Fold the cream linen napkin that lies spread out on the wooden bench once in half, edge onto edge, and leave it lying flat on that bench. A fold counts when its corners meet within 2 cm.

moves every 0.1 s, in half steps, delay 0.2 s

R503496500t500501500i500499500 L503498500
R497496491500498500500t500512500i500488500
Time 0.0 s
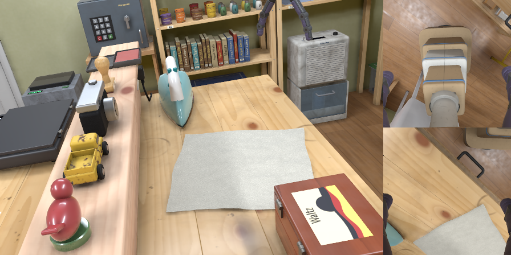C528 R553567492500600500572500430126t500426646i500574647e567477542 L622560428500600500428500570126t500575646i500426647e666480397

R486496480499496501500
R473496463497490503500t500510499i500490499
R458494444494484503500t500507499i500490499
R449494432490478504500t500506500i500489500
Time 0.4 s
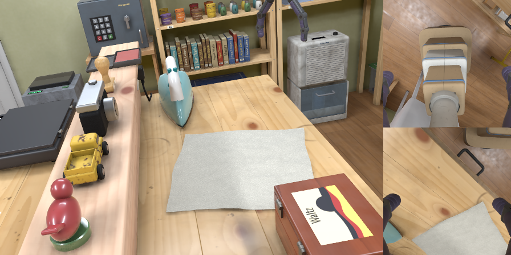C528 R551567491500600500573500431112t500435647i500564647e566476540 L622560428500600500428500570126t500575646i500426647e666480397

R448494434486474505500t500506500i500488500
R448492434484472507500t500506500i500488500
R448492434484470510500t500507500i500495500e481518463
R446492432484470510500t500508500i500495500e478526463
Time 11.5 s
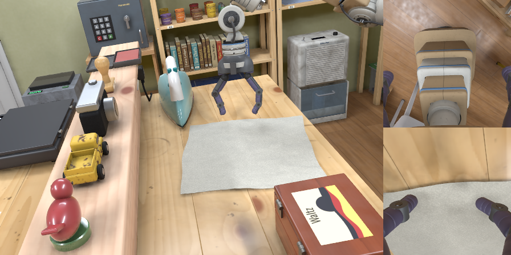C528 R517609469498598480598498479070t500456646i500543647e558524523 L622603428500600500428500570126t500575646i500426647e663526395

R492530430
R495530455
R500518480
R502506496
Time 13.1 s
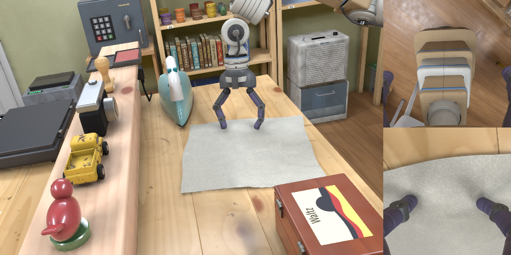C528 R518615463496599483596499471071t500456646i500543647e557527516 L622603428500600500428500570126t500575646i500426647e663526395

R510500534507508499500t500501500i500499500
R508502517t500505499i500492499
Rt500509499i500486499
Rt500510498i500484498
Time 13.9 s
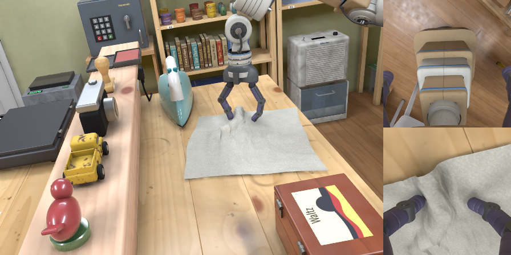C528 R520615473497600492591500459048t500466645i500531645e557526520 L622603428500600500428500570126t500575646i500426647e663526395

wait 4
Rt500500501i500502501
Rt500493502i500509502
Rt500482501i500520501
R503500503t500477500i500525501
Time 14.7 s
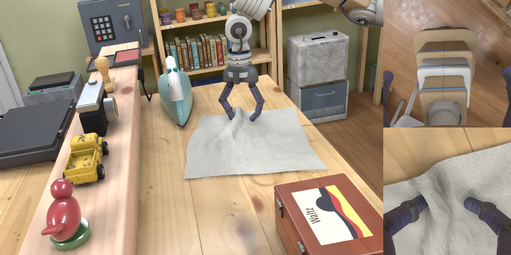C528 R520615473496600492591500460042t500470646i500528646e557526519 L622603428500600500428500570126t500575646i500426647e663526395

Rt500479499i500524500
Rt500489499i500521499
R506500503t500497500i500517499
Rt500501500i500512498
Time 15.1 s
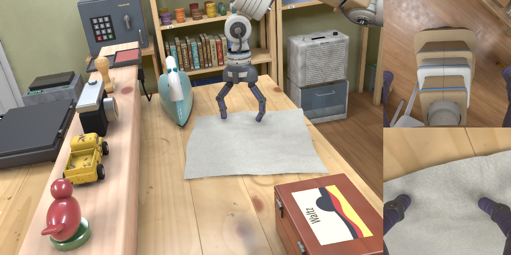C528 R520614473497600492591500459086t500446646i500548647e557526519 L622603428500600500428500570126t500575646i500426647e663526395

hold
Ri500501499
Rt500505500i500495501
Rt500510501i500486503
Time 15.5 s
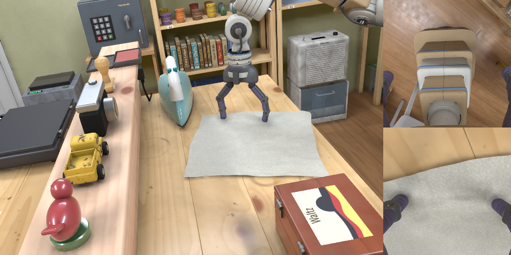C528 R520615473496600492591500459101t500445646i500562645e557526520 L622603428500600500428500570126t500575646i500426647e663526395

R504500502t500500501i500494502
R504500504t500506501i500484502
R504502507t500513499i500472499
R505502511t500519498i500466497
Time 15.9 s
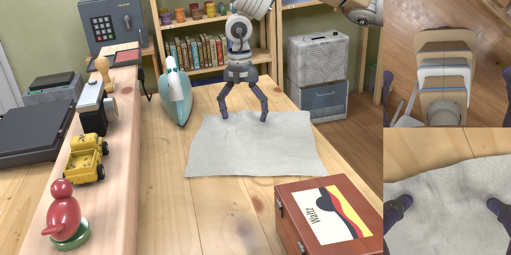C528 R520615473496600492591500459089t500450647i500556647e557526520 L622603428500600500428500570126t500575646i500426647e663526395

R507502519t500515498i500474497
R508500520t500510499i500487498
R511500523t500512499i500492499
R512500524t500499501i500508502
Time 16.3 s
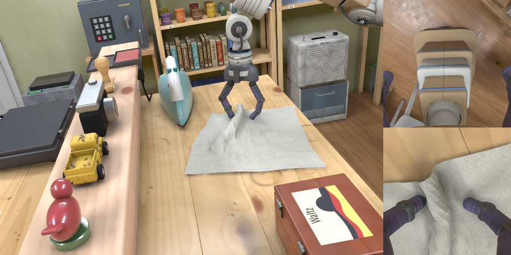C528 R521615475496600492591500459044t500466645i500527645e557526522 L622603428500600500428500570126t500575646i500426647e663526395

R512500524t500482501i500521502
R511500526t500464501i500532502
R511502526t500465498i500533500
R512502524t500482498i500529499
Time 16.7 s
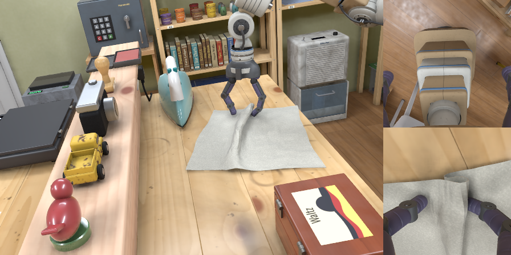C528 R522615480496600492591501459053t500462646i500532646e558526527 L622603428500600500428500570126t500575646i500426647e663526395

R512504524t500501500i500523498
R511502520t500508502i500514498
R510498516t500507501i500506499
R508498512t500506501i500495501
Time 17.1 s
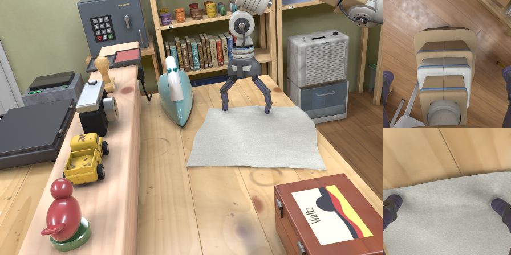C528 R524615485497600492591500459108t500440645i500564645e559526532 L622603428500600500428500570126t500575646i500426647e663526395

R505500509t500505501i500489502
Rt500505501i500488502
Ri500491501
Ri500492501
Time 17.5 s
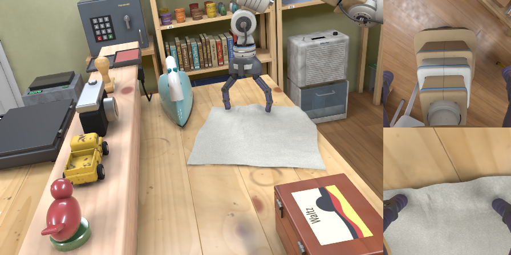C528 R525615487496600492591501459100t500444646i500561646e559526535 L622603428500600500428500570126t500575646i500426647e663526395

Rt500503500i500493501
Ri500493501
Ri500493501
Ri500492501
Rt500501500
hold
R501502501t500491500i500502502
R499502501500500500500t500485501i500511502
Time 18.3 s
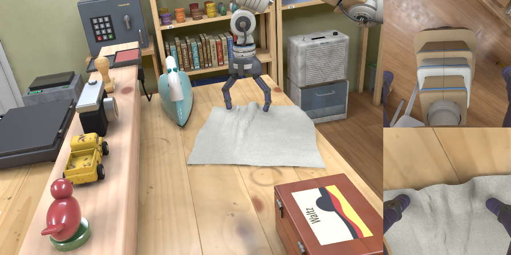C528 R525615487496600492591500459092t500447646i500555646e559526535 L622603428500600500428500570126t500575646i500426647e663526395

R496502501499500499500t500483500i500514501
R491502503499500499500t500488499i500515500
R489500505t500492498i500511498
R486500505500500497500i500504499
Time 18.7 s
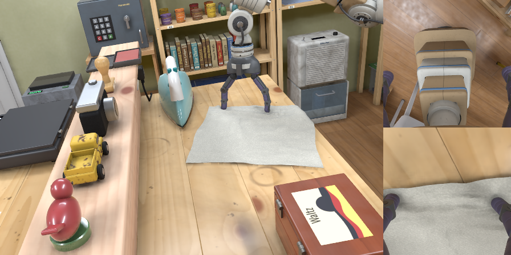C528 R524615487498600491591499459117t500432647i500565648e559526535 L622603428500600500428500570126t500575646i500426647e663526395

R484500504i500499499
R482498504t500501500i500497500
R484500504
R486500502t500503501
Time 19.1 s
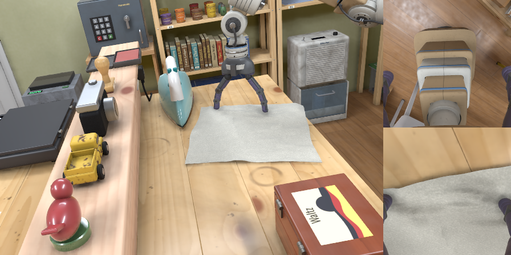C528 R520615488499600492591498459126t500426645i500570647e558527533 L622603428500600500428500570126t500575646i500426647e663526395

R487500504t500503501
R491500503t500503501
R497500503t500503501
hold
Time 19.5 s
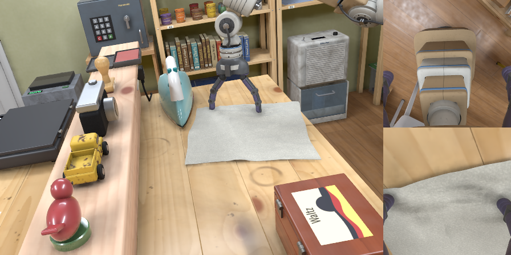C528 R516615489498600492591498459124t500428645i500569647e558527531 L622603428500600500428500570126t500575646i500426647e663526395

Rt500502501
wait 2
R503496500
R503490500499502499500t500507501i500495500
R503480500499508499500t500512500i500489500
R504474502499514499500i500489500
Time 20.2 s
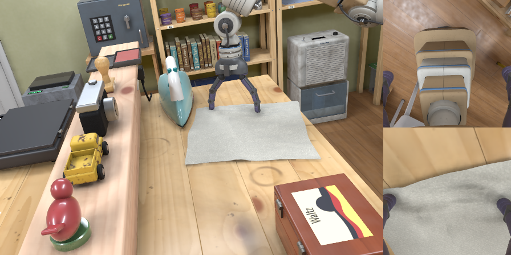C528 R516615489498600492591498459122t500430646i500569647e558527530 L622603428500600500428500570126t500575646i500426647e663526395

R506476500500522497500t500507499i500489499
R504482499502528496500t500505500i500489500
R504486499503532497500t500505500i500489500
R506488500501532499500t500506500i500488500
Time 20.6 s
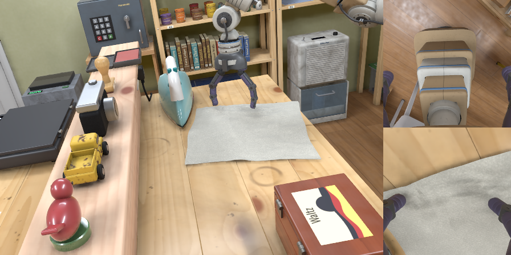C528 R516611489498600491587497450098t500442646i500557647e559525531 L622603428500600500428500570126t500575646i500426647e663526395

R507488499501532499500t500507500i500488500
R507488499502532496500t500508500i500488500
R507490499502532496500t500508500i500488500
R510492499503530497500t500508500i500488500
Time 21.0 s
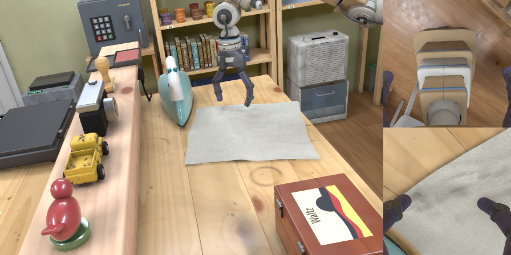C528 R516609489498600493573496431077t500450646i500543647e559525530 L622603428500600500428500570126t500575646i500426647e663526395

R511492500503530497500t500507500i500495500
R511492500503532497500t500511500i500495500
R511494497501532499500t500512500
R511496497501532499500t500503499i500492498
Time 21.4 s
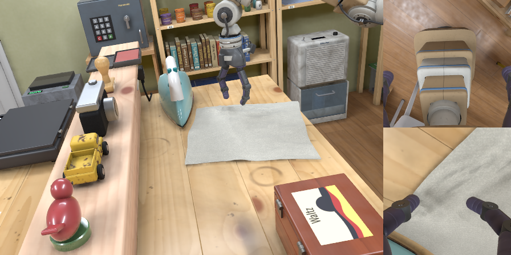C528 R518607489500600495555496416054t500460646i500530647e559525529 L622603428500600500428500570126t500575646i500426647e663526395

R511496497501530499500t500512497i500479494
R511496497503530500500t500503500i500501500
R513496499504532499500
R513496499503530497500e502494487
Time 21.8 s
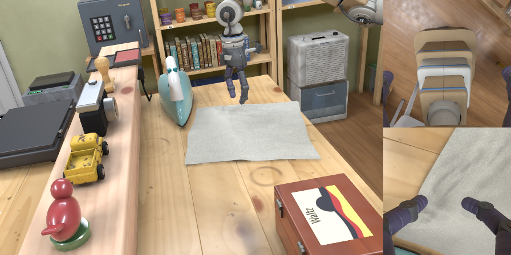C528 R519607488500600496533496406035t500470645i500521645e558525529 L622603428500600500428500570126t500575646i500426647e663526395

R511496497501530499500
R514496498501532499500
R516498499501532499500
R514498498501530499500
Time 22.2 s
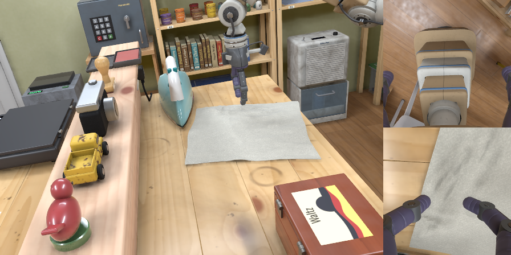C528 R521607488500600499510498401039t500472646i500527646e559524528 L622603428500600500428500570126t500575646i500426647e663526395

R513496499500522500500
R510496499500514500500
hold
R506496500501502501500
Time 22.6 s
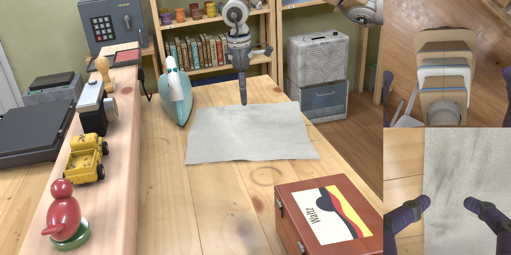C528 R524607487501600499489499401039t500472646i500528646e559525529 L622603428500600500428500570126t500575646i500426647e663526395

hold
R503496500500500500500
R503498500
R503500500
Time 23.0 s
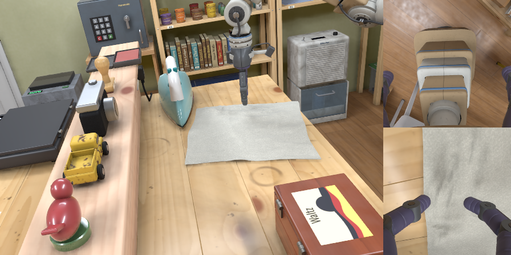C528 R524607487500600500486500401039t500472646i500528646e559524529 L622603428500600500428500570126t500575646i500426647e663526395

R504512499
R504526499
R504530499
R504524499
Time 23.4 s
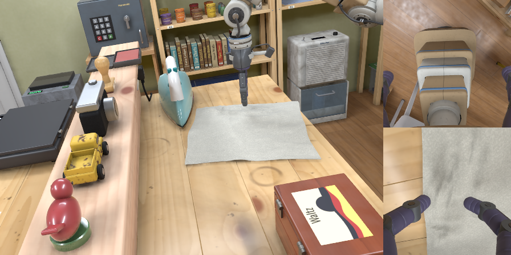C528 R524608487501600500486500401039t500472646i500528646e558525528 L622603428500600500428500570126t500575646i500426647e663526395

R503516500
R503508500
R503504500
R503504500
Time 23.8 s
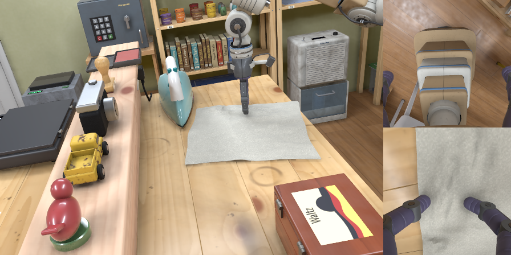C528 R524614487501600500486500401039t500472646i500528646e557528529 L622603428500600500428500570126t500575646i500426647e663526395

R503504500500498500500
hold
hold
Rt500505500i500495500
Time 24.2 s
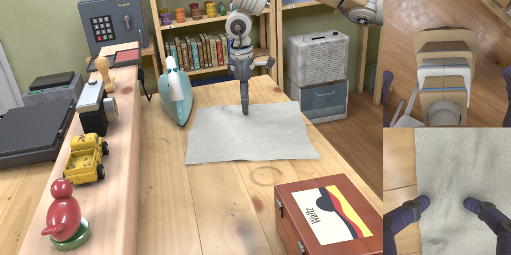C528 R524615487501600500486500401039t500472646i500527646e556528528 L622603428500600500428500570126t500575646i500426647e663526395

Rt500512500i500489500
hold
Rt500511500i500489500
Rt500510497i500485495
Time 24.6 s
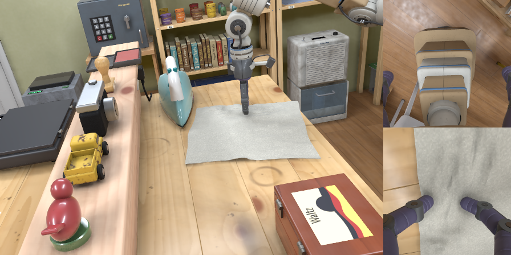C528 R524615487501600500487500401027t500478646i500521646e556528528 L622603428500600500428500570126t500575646i500426647e663526395

Rt500521490i500469484
Rt500528484i500461474
Rt500521488i500470481
Rt500519490i500472483
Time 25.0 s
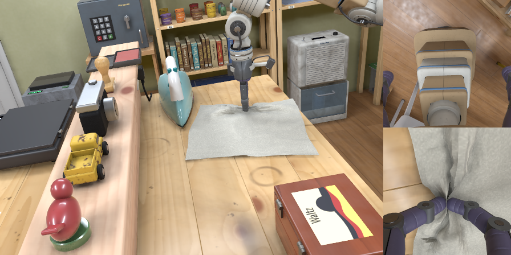C528 R524615487501600500487500401000t500491642i500507642e556528528 L622603428500600500428500570126t500575646i500426647e663526395

Rt500517491i500474485
Rt500516492i500476487
Rt500518490i500473484
R504494502t500522487i500468479
R504490502t500523487i500467478
hold
Rt500524486
Ri500467477
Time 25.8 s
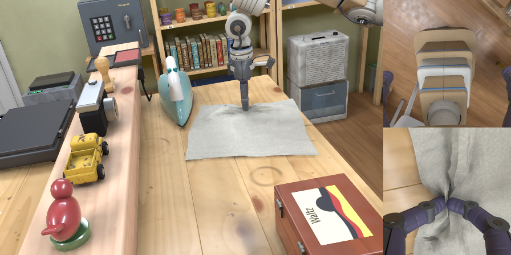C528 R524615487501600500487500401000t500491643i500506643e557528529 L622603428500600500428500570126t500575646i500426647e663526395

hold
hold
R503496500
hold
R503494500
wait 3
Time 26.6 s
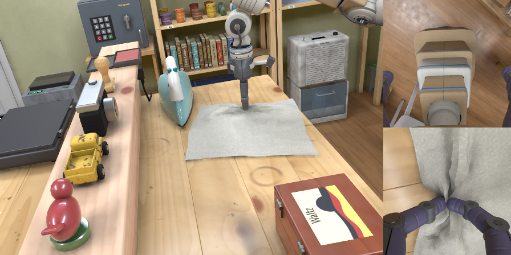C528 R524614487501600500487500401000t500491643i500507643e557528528 L622603428500600500428500570126t500575646i500426647e663526395

R503484494
R503468489
R501452475
R498444460
R494454445499500501500
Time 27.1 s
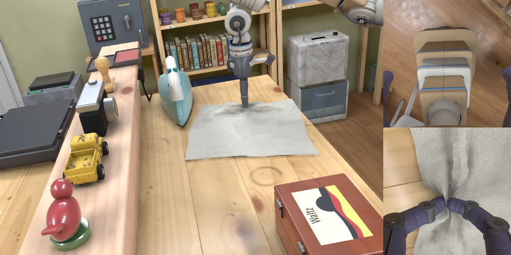C528 R524611486501600500487500401000t500491643i500507643e557526527 L622603428500600500428500570126t500575646i500426647e663526395

R493470435494500503500
R493482429486502502500
R493492429480502502500
R496498429476500504500
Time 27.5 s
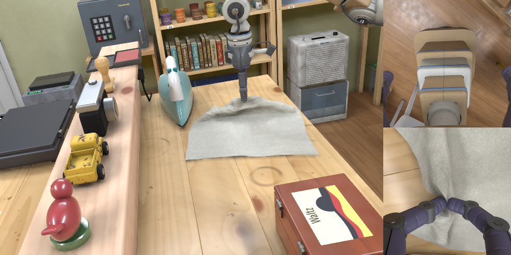C528 R522602474500600498487498401000t500491643i500507643e560522516 L622603428500600500428500570126t500575646i500426647e663526395

R499504429473500506500
R505512429474502505500
R507518429477502505500
R506528431483500502500
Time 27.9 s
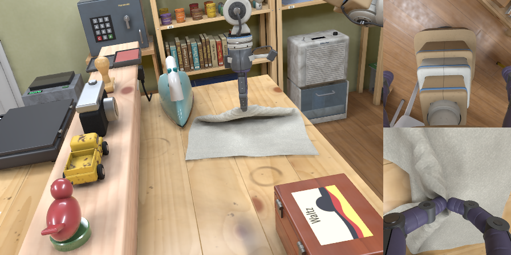C528 R521602458497598482486482403000t500492643i500507643e558525515 L622603428500600500428500570126t500575646i500426647e663526395

R503532439490500501500
R502528456
R502520473497500503500
R502508490
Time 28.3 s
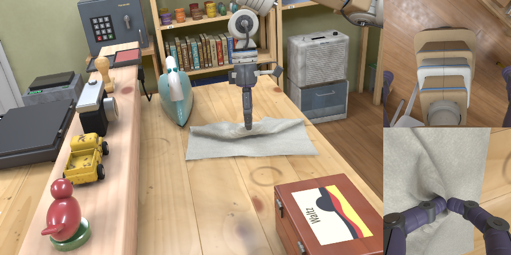C528 R521608443496596471486470406000t500492643i500507643e555530510 L622603428500600500428500570126t500575646i500426647e663526395

hold
hold
hold
hold
